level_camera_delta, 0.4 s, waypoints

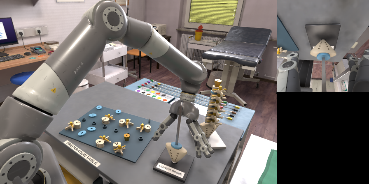R 156 517 608, -21 91 -36, 84 -3 -55, 152, tips 0 -92 177, 30 125 157, 0 91 179, -30 125 157. Base. Camera 1405, 0 43 90, 100 -1 0

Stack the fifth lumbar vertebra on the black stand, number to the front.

R499482539500500501476t500516499i500499500m500481499r500500500 B500500500
